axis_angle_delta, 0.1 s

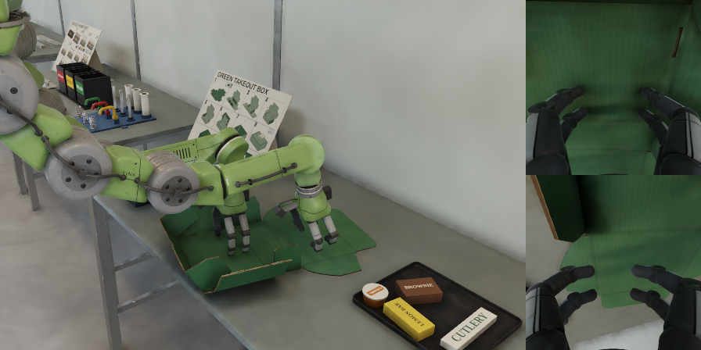R 692 -88 857, 23 16 -96, -4 99 15, 46, tips 19 -31 131, 18 31 131, -18 31 131, -18 -31 131. L 520 33 817, 1 -1 -100, 0 100 -1, 81, tips 18 48 147, 18 -49 146, -18 -48 146, -18 48 146. Base. Camera 151 -1023 1522, 36 83 -42, 92 -39 1

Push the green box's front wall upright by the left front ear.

right position: -1.1 0.3 -2.2; rotation: 0.93 -0.21 0.29 0.6; gripper: 4.6; index: 0.0 0.0 0.0; middle: 0.0 0.0 0.0; ring: 0.0 0.0 0.0
left position: -0.3 0.2 -1.9; rotation: 0.39 0.90 -0.21 0.9; gripper: 8.1; thumb: 0.0 0.0 0.0; index: 0.0 0.0 0.2; middle: 0.0 0.0 0.0; ring: 0.0 -1.2 0.1
base: 0.0 0.0 0.0
